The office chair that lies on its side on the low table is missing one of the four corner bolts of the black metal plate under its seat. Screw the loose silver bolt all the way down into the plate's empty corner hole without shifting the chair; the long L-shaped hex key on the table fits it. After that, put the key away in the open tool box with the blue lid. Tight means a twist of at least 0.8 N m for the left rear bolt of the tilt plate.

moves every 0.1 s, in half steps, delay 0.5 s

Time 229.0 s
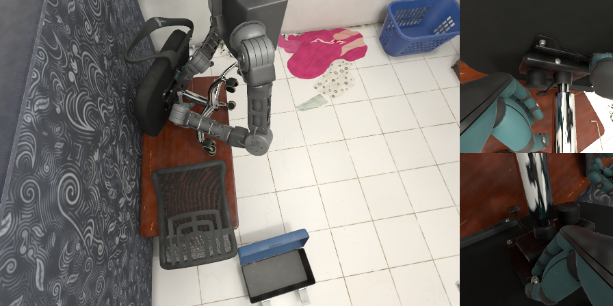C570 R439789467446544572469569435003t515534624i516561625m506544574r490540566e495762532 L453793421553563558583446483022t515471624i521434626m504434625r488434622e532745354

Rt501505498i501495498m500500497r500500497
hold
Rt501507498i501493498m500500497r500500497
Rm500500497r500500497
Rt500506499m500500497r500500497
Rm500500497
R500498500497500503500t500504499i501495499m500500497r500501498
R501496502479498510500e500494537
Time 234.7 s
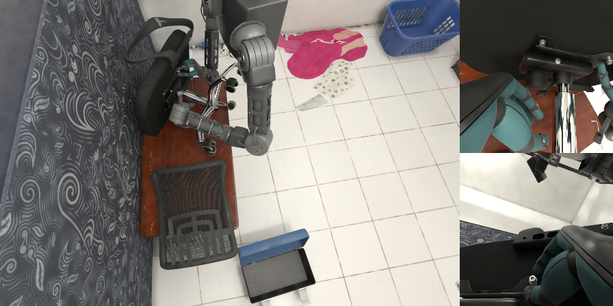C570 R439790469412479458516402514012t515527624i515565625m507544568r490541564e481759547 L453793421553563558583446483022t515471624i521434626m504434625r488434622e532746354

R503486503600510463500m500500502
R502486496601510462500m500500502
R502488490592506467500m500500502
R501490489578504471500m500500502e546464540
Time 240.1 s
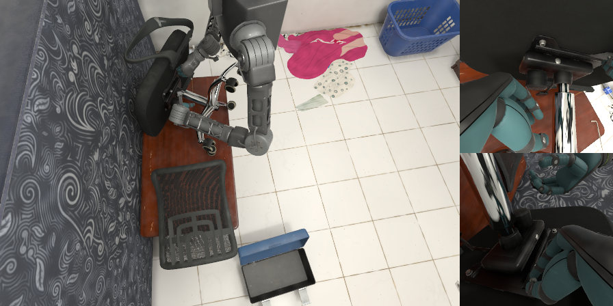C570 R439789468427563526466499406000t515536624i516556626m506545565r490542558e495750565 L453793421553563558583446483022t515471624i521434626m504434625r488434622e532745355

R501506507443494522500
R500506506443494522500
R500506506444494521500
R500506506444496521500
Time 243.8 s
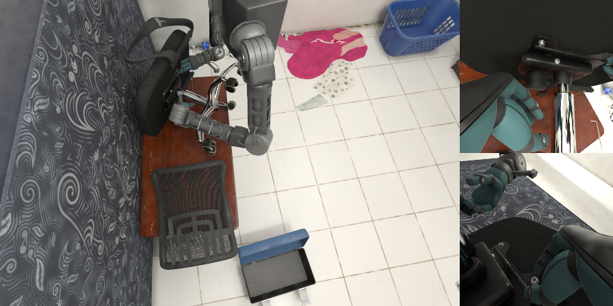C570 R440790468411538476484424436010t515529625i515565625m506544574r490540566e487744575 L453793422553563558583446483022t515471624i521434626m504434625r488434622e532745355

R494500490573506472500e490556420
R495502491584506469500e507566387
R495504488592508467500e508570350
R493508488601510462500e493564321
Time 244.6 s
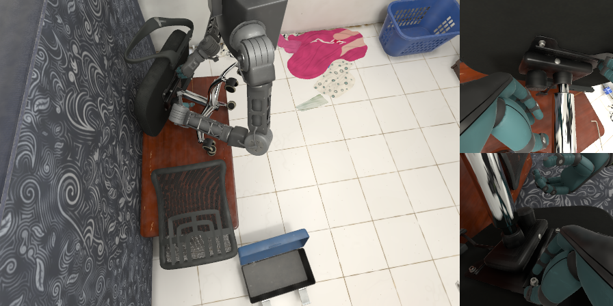C570 R439789468432562539464517408010t515529625i515565625m506544574r490540566e495753560 L453793422553563558583446483022t515471624i521434626m504434625r488434622e532745355

hold
hold
Rt500505500i500496500
hold
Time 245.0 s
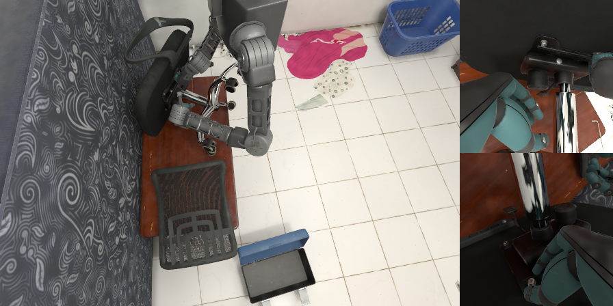C570 R438789466446544572469569434010t515529625i515565625m506544574r490540566e493762532 L453793420553563557583446484022t515471624i521434626m504434625r488434622e532745354

Rt500505500i501496500
Rt500505500i501495500
Rt500505500
Rt500505500i500496500
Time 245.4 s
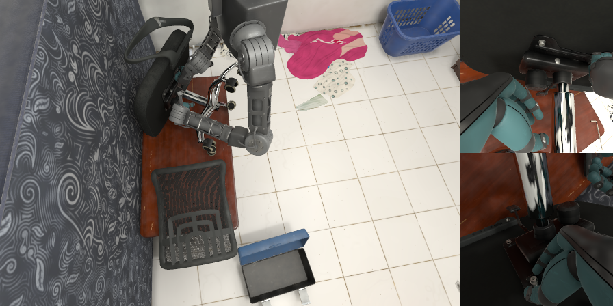C570 R439789467446543572469570435010t515529625i515565625m506544574r490540566e493762532 L453793421553563558583446483022t515471624i521434626m504434625r488434622e532745354

R500502500t500500499i500497500
Rt500505498i500496499m500500499
Rt500509497i501492497m500500497r500500497
Rt501512496i502491496
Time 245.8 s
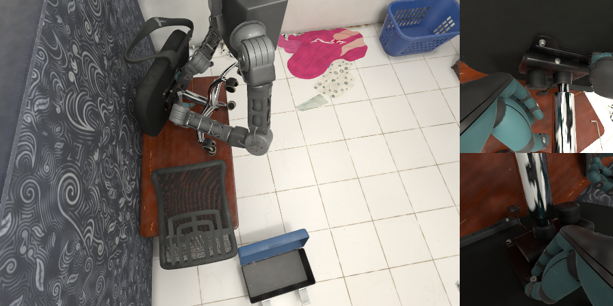C570 R439789467446543572469570435003t515534625i516561625m506544574r490540566e493762532 L453793421553563558583446483022t515471624i521434626m504434625r488434622e532745355

Rm500500497r500500497
Rm500500497r500500497
Rt500507498i500495499m500500497r500500497
Rt500505499i500497499m500500497
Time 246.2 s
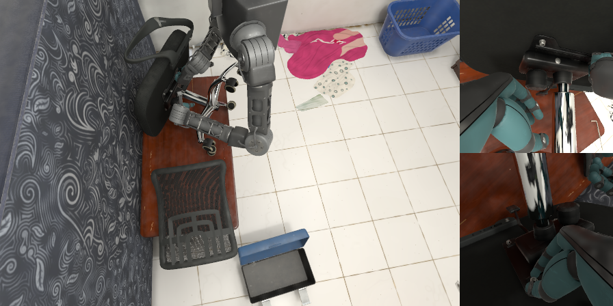C570 R439789467446543572469569435001t515535625i516558626m506544574r490540566e493762532 L453793421553563558583446483022t515471624i521434626m504434625r488434622e532745354

R500500500496500501500m500500497r500501498
R501498502478498508500
R501496504458496515500
R504494507446494519500t500508498
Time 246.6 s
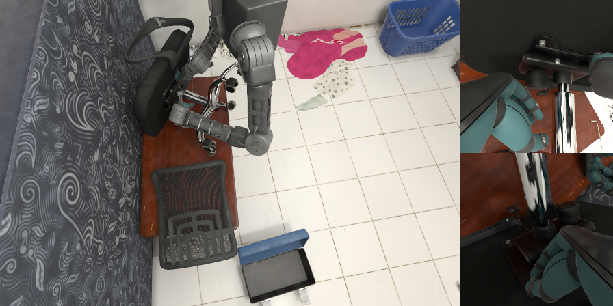C570 R439789467446543572469569435000t516537624i517557625m506544570r490540562e493762532 L453793421553563558583446483022t515471624i521434626m504434625r488434622e532745354

R502496509444494521500
R501498507444494521500i501494499r500501499
R501498504444494521500t501505499i500495499
R501500507444494521500t501506498i500494498
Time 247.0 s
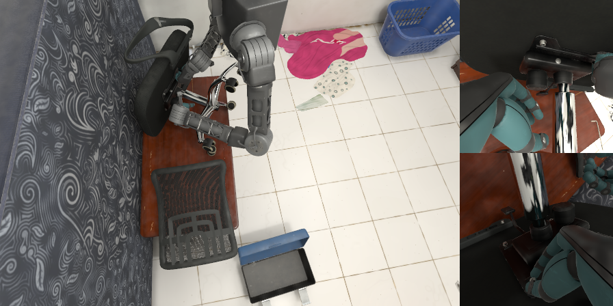C570 R439789467444548567467562429000t515536625i516557625m506544567r490541559e494762535 L453793421553563558583446483022t515471624i521434626m504434625r488434622e532745355

R499502508443494522500t501508497m500500499
R499502508443494522500t501510497i501493498m500500498r500500499e488452570
R500502506444494521500t501511496i501492497m500500497r500501498
R500502506444494521500i502490497e479468541
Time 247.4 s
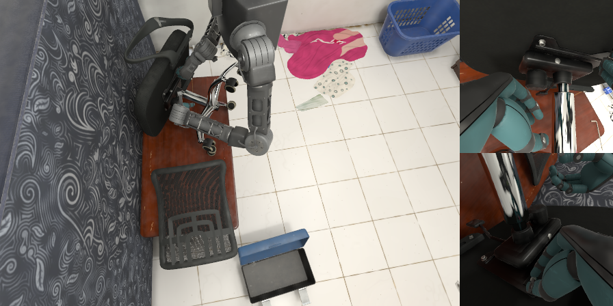C570 R439789468434561543464525410000t515537625i516558625m506544567r490542559e496756554 L453793421553563558583446483022t515471624i521434626m504434625r488434622e532745355

R500504506444494521500t502512496m500501498
R500504506444494521500
R498504504441494520500r500500499
R498504504441496520500
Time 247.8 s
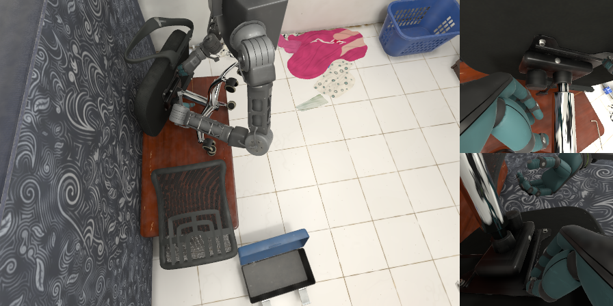C570 R439789468422561512469478408000t515537624i516557625m506544565r490542558e494744573 L453793421553563558583446483022t515471624i521434626m504434625r488434622e532745354

R500504503441496520500
R500504503444494521500
R500504503444494521500
R497506503444494521500
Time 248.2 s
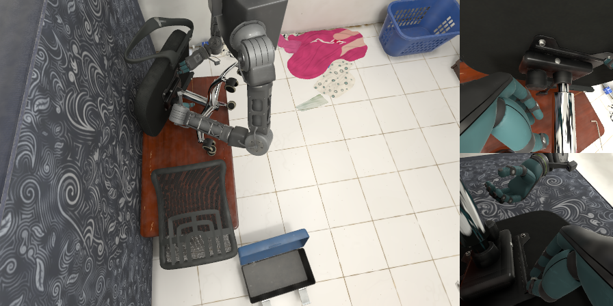C570 R440789469415551489477445420000t515538624i517558625m506545563r490543557e490741578 L453793421553563558583446483022t515471624i521434626m504434625r488434622e532745355

R498506501441496520500
R497506500441496520500
R497508500443496519500
R497508500444496521500
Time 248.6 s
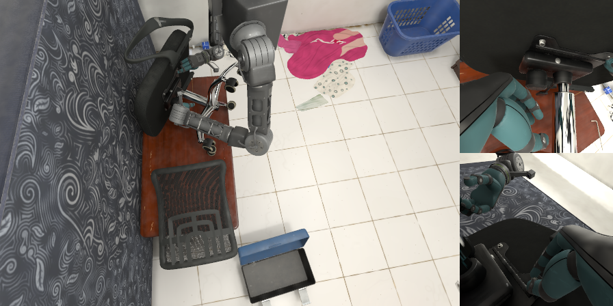C570 R440790469410530469490416447000t515538624i517557625m506545563r490543556e485744574 L453793421553563558583446483022t515471624i521434626m504434625r488434622e532745355

R496508498447496518500
R496504498466498513500t503509498i501491497
Rt503510497i501490496
Ri501489496
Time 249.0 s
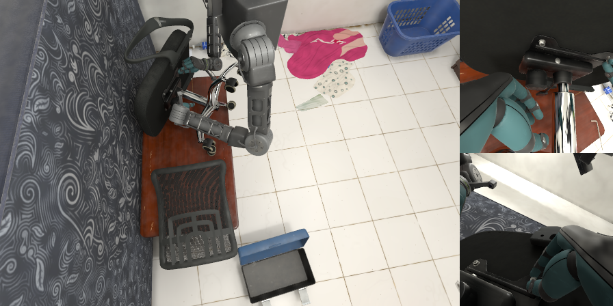C570 R440790469409502458505401484000t515538624i517557625m506545563r490543556e483752562 L453793421553563557583446483022t515471624i521434626m504434625r488434622e532745355

Rt503509497i501491497
R497500500499500498500t501506498i500495498
Rt500502499i500498499
Rt500499500i500501500
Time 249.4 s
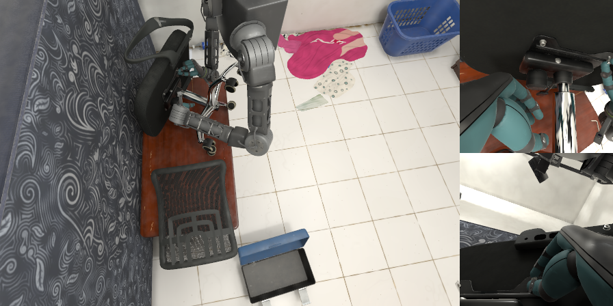C570 R440790469412479458516402514000t515538624i517557625m506545563r490543556e481759547 L453793421553563557583446483022t515471624i521434626m504434625r488434622e532745355

Rt500497500i500503500
Rt500495500i500505500
Rt500492500i500507500m500498503r500498504
Ri499506500m500499504r500499505
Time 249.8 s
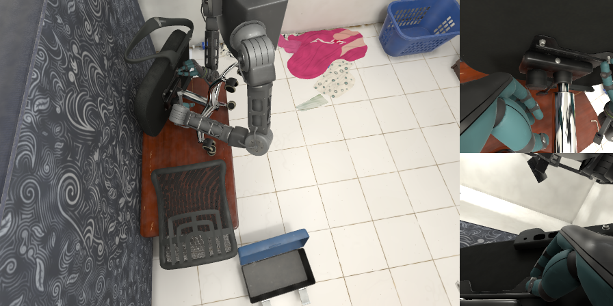C570 R439790469412480458516402514000t516537624i516558625m506545563r490543556e481759546 L453793421553563558583446483022t515471624i521434626m504434625r488434622e532745355

Rt499494500i499502500m500500506r500499506
Rt499498500m500500504r500499506
R503500497t499500500m500498505r500499505
R506500498506502498500t500501500m500498504r500499504
R507496496538504486500
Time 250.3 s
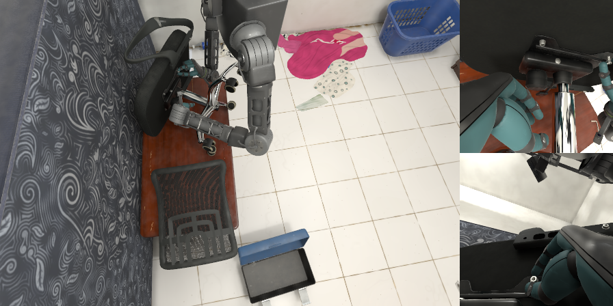C570 R439790469411480458516402514006t516533624i516563625m506545563r490543556e481759546 L453793421553563558583446483022t515471624i521434626m504434625r488434622e532745355

R507490499572508474500m500500502
R505486503594508466500m500501502
R501486502601510462500
R499488493598508465500
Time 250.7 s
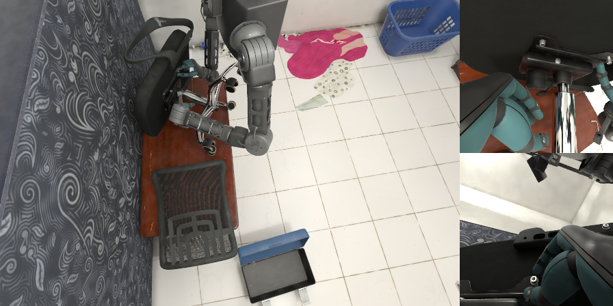C570 R439790469411480458516402514011t515528624i515565625m506543570r490541565e482759547 L453793421553563558583446483022t515471624i521434626m504434625r488434622e532745355

R503488487584506469500m500501501
R502490490573504472500e556474526
R502494493568506475500
R499494493564506477500e557504487
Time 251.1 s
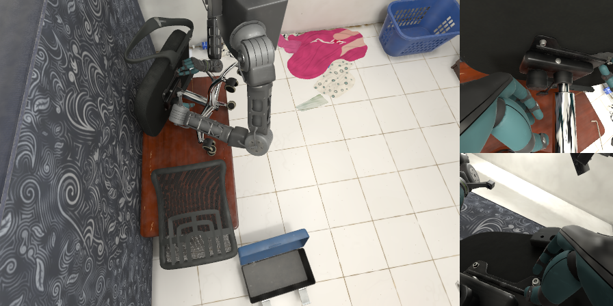C570 R440790468408511461500404473010t515528624i515565625m506542573r490540566e483751564 L453793421553563558583446483022t515471624i521434626m504434625r488434622e532745355

R498494491563506479500e514520473
R495496491563504479500e479534463
R495500491570506475500e481550437
R495500491579508470500e499564402
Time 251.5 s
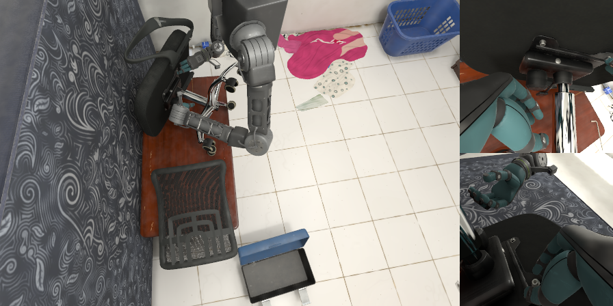C570 R440790468415551489476444421010t515528624i515565625m506543574r490540566e495742576 L453793421553563558583446483022t515471624i521434626m504434625r488434622e532746354

R498502488587508466500
R494506487597508463500
R490506488598508462500
R491502492568506472500
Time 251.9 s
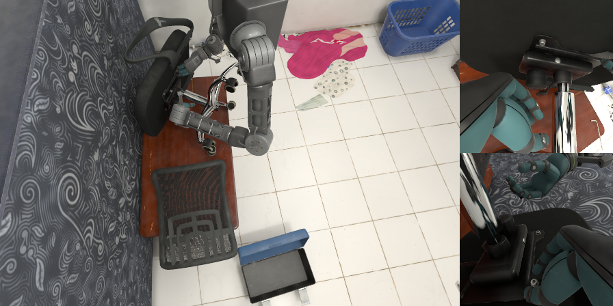C570 R440789468422561515467481407010t515528624i515565625m506543574r490540566e496745572 L453793421553563558583446483022t515471624i521434626m504434625r488434622e532745355

R497500497529504488500
hold
hold
R500500503500500500500
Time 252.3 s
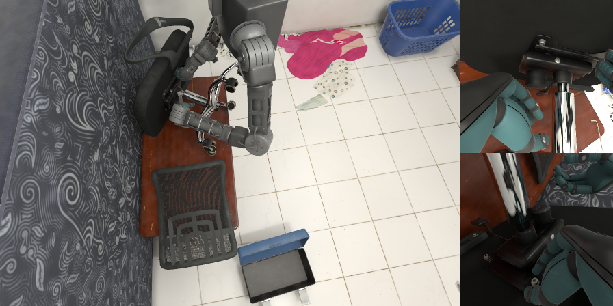C570 R439789467438556555464543417010t515528624i515565625m506543574r490540566e496758547 L453793421553563557582446483022t515471624i521434626m504434625r488434622e532745354

R499500498
Rt500504500i500496500
hold
R498500501t500504500i500496500
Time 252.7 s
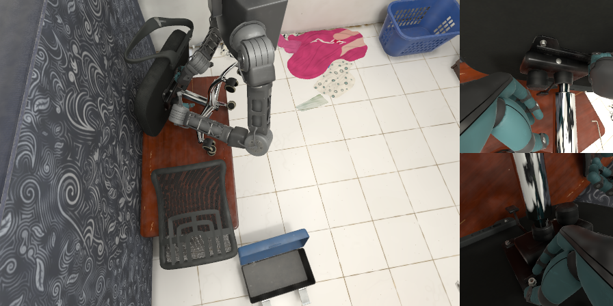C570 R439789467446543572469569435010t515528624i515565625m506543574r490540566e494762531 L453793421553563558583446483022t515471624i521434626m504434625r488434622e532745354

Rt500504500i501496500
Rt500504500i501496500
Rt500504500i501496500
Rt500504500i500495500
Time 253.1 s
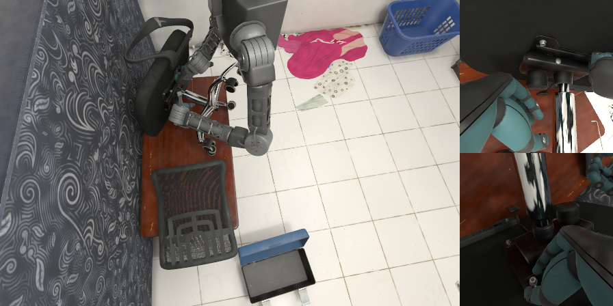C570 R439789467446543572469570435010t515529624i515564625m506543574r490540566e494762532 L453793421553563558583446483022t515471624i521434626m504434625r488434622e532745355

Rt500502499i500498499
Rt501505498i501494498m500500497r500500497
Rt501506498
Rt500507498i501493498m500500497r500500497
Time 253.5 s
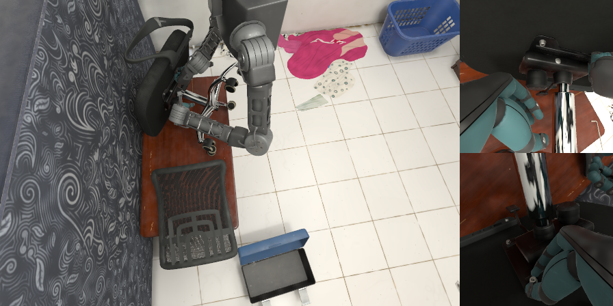C570 R438789467446543572469569435001t515535624i516559626m506543574r490540566e494762532 L453793421553563558583446483022t515471624i521434626m504434625r488434622e532745355

Rt500507498m500500497r500500497
Ri501493498m500500497r500500497
Rm500500497r500500497
R500498503488498505500m500500497r500500497
R501496504468496511500
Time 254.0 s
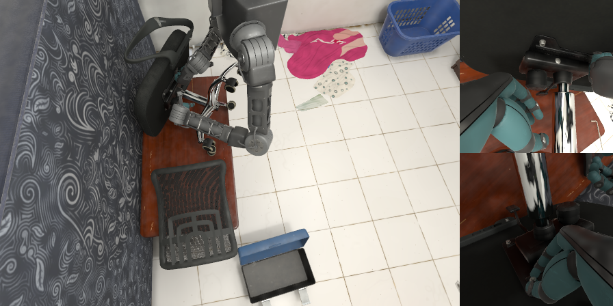C570 R439789467446543572469569435000t516536624i516557625m506544571r490540563e494762532 L453793421553563558583446483022t515471624i521434626m504434625r488434622e532745355

R502496506450496518500m500500497r500501498
R502496509444494521500t500505499i500495498
R502496509444494521500i500494498r500501500
R501498507444494521500t501506499i501493498
R501500507444494521500t501508498i501491497m500501499r500501500
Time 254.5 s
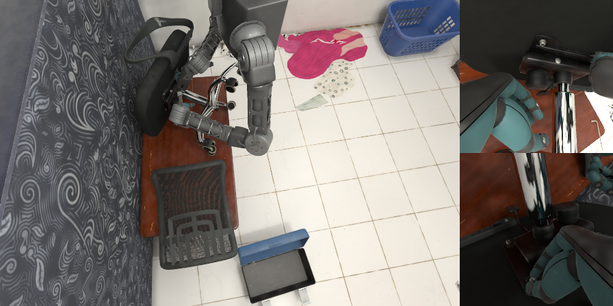C570 R439789467445544571468568433000t515536624i517557625m506544568r490541560e494762533 L453793421553563558583446483022t515471624i521434626m504434625r488434622e532745355

R502500509444494521500t501510497r500501499e488452588
R499502508444494521500t501511497i501490497m500501498r500501498e486452577
R499502508443496522500t502511496i502489496
R499502508443496522500
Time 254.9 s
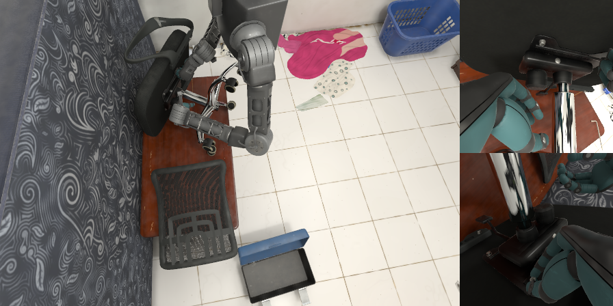C570 R439789467436559550465535413000t515536624i516557625m506544565r490541558e496757551 L453793421553563558583446483022t515471624i521434626m504434625r488434622e532745355

R498504507444494521500e478472536
R498504507444494521500
R500504506444494521500
R500504506443494522500
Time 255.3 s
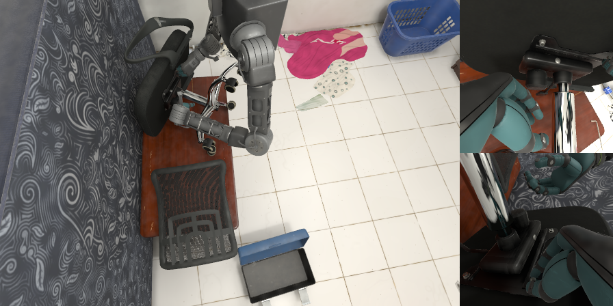C570 R439789468425563519467489406000t515536624i516556625m507545564r490543557e495745572 L453793421553563558583446483022t515471624i521434626m504434625r488434622e532745355

R498506504443494522500
R498506504441496520500
R498506504443496519500
R498506504443496519500
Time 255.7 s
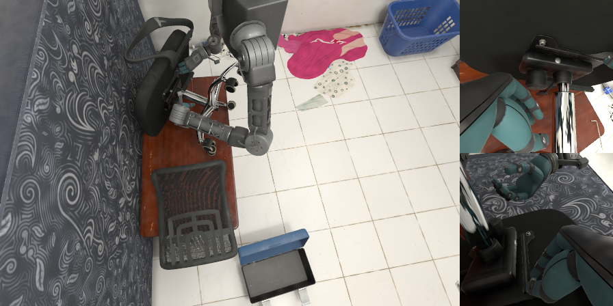C570 R439789468416553492475449417000t515537624i516556625m507545563r490543556e490741578 L453793421553563558583446483022t515471624i521434626m504434625r488434622e532745355

R497508503444494521500
R497508503443494522500
R497508500444496521500
R497508500443496519500
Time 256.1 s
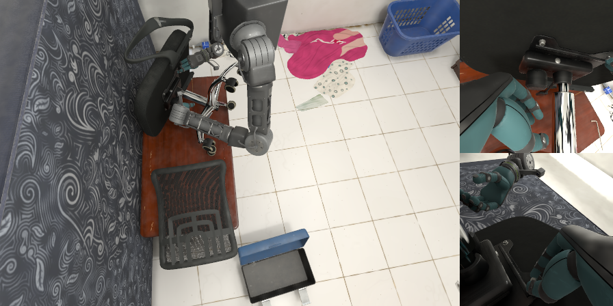C570 R439789469410533471488419443000t515537624i516557625m507545563r490543556e485745573 L453793421553563558583446483022t515471624i521434626m504434625r488434622e532745355

R497508500443496519500
R497506500455496514500
R496504498477500506500
hold
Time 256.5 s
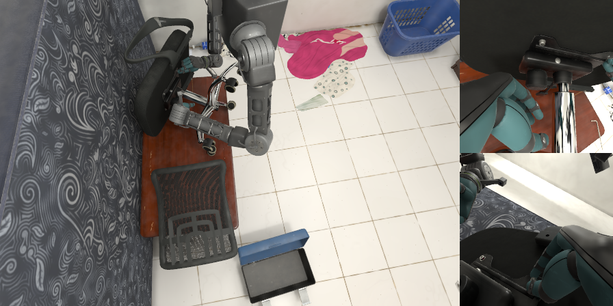C570 R439790469409509459502403474000t515537624i516557625m507545563r490543556e483751565 L453793421553563557583446483022t515471624i521434626m504434625r488434622e532745354

R498500501500502500500
hold
hold
Rt501505499i501494498
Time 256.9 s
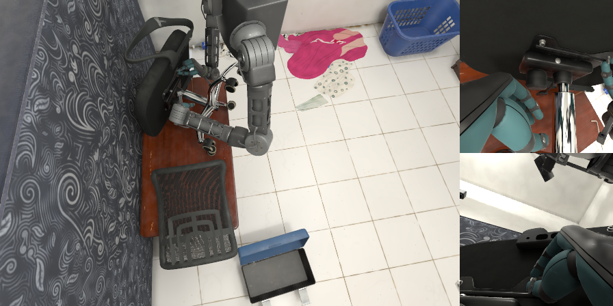C570 R439790469412482457515402511000t515537624i516557625m507545563r490543556e481759548 L453793421553563557583446483022t515471624i521434626m504434625r488434622e532745355

Rt499500500i500500501
R496500501t500498500i500502500
Rt500496500i499504500
Rt500493500i499507499m500500502r500499502
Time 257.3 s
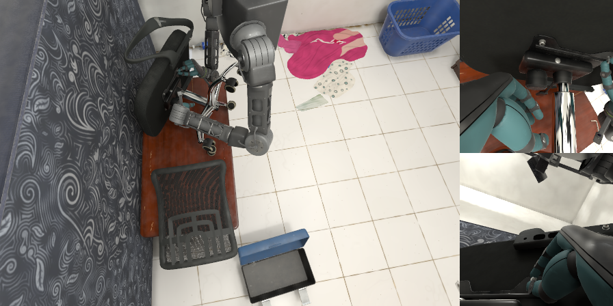C570 R439790469412479458516402514000t515537624i516557625m507545563r490543556e481759546 L453793421553563558583446483022t515471624i521434626m504434625r488434622e532745355

Rt500492500i499507499m500501504r500499505
Rt499491501m500500505r500497506
Rt499491501i500501500m500498508r500498506
R502500499t499497501m500498506r500499505
R506502498t500501500
R509498498519502492500t500503500m500500502
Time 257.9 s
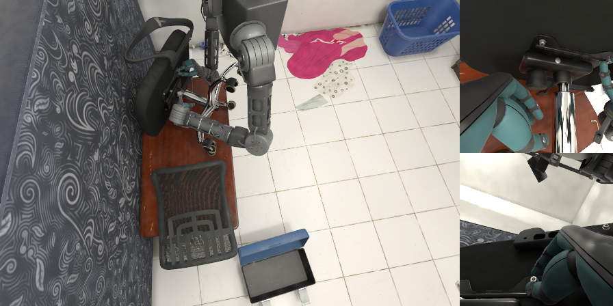C570 R439790469411480458516402514003t515535624i516561626m507545563r490543557e481759546 L453793421553563558583446483022t515471624i521434626m504434625r488434622e532745355

R507492496553506479500m500500502r500500501
R506488500584508469500i499500500
R504486502600510463500t500501500
R500486497604510462500
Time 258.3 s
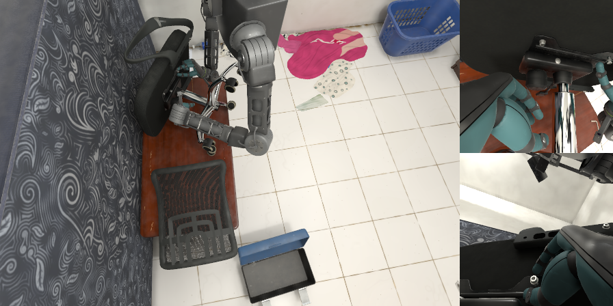C570 R439790469411480458516402514014t515525624i516565625m507543571r490540564e481759546 L453793421553563558583446483022t515471624i521434626m504434625r488434622e532745355

R501488492592506467500
R501490489576504473500e546464540
R501492492568504475500e561482514
R499492493563506476500e566496494
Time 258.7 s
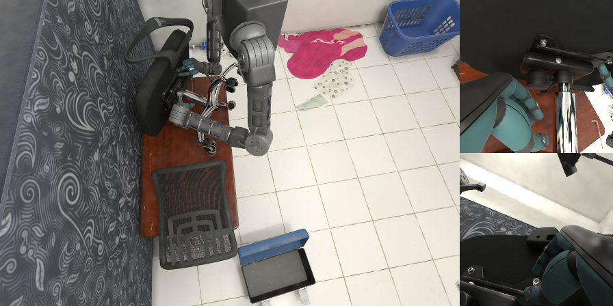C570 R440790468409504460503402482011t515528624i515565625m507543574r490540566e483753560 L453793421553563558583446483022t515471624i521434626m504434625r488434622e532745354

R499494493562506477500e540510482
R498494491560506478500e498526470
R497498490563506479500e475540458
R495500491570506475500e486554431
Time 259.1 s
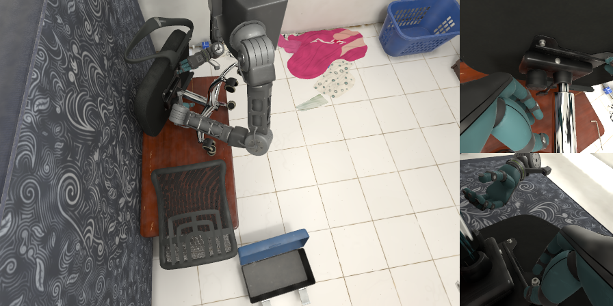C570 R440790468413545482480434428010t515529624i515565625m507543574r490540566e489742576 L453793421553563558583446483022t515471624i521434626m504434625r488434622e532745355

R495502491578506471500e503562398
R497504490585508468500e509568365
R493506488597508463500e497564331
R491504489594508463500
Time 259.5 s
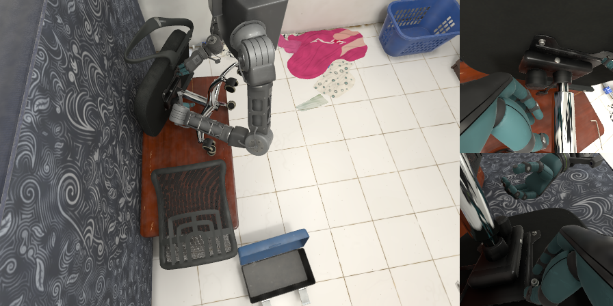C570 R440789468421561510468474409010t515529624i515565625m507543574r490540566e497744573 L453793421553563558582446483022t515471624i521434626m504434625r488434622e532745355

R494498492560506476500
hold
hold
hold
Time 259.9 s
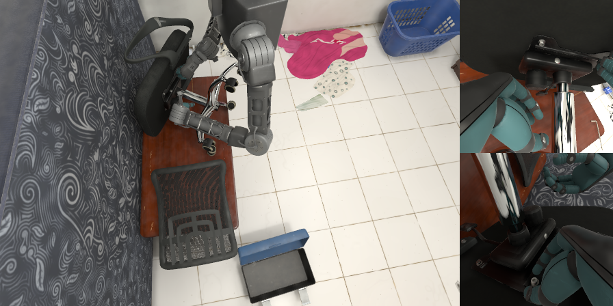C570 R439789468434559546464529411010t515529624i515565625m507543574r490540566e496756554 L453793422553563558582446483022t515471624i521434626m504434625r488434622e532745354

R499502498500500500500
Rt500503500i500498500
R499500498t500505500i501495500
R500500503t500505500
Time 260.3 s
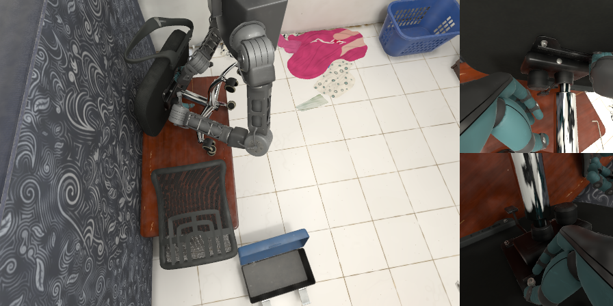C570 R438788466446544572469569435010t515529624i515565625m507543574r490540566e494762532 L453793421553563557583446483022t515471624i521434626m504434625r488434622e532745354

Rt500505500i501495500
Rt500505500i500495500
Rt500505500
Rt500501499i500499499
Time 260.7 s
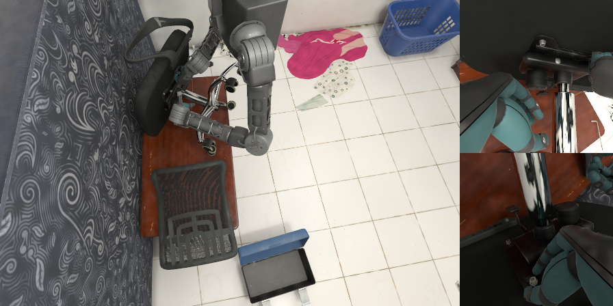C570 R438789467446544572469569435010t515529624i515565625m507543574r490540566e494762532 L453793421553563558583446483022t515471624i521434626m504434625r488434622e532745355

Rt500505498i501495498m500500499r500500499
Rt500509497i501491497m500500497r500500497
Rt500510497
Rt500510497i501491497m500500497r500500497
